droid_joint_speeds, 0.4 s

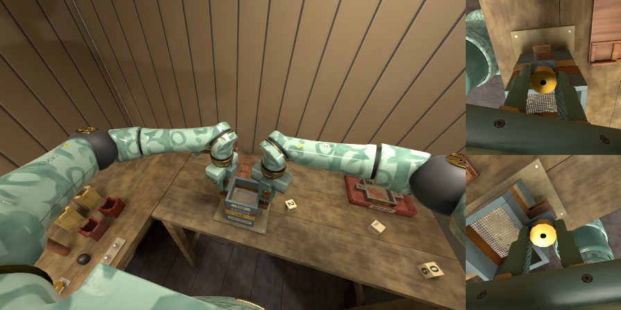R joints 83 7 -104 78 -121 87 65, 446 3 1024, 0 0 -100, -29 -96 0, 29. L joints 70 34 -86 95 -140 101 101, 448 155 1023, 0 0 -100, 95 -32 0, 29. Torso joints 495. Base. Camera 104 23 1535, 68 19 -71, 28 -96 0

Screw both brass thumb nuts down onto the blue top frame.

[-0.18, 0.04, 0.27, 0.02, -0.33, 0.25, 2.13, 0.79, 0.27, 0.00, -0.37, 0.01, 0.31, -0.32, -2.03, 0.79, 0.000, 0.000, 0.000, 0.000]
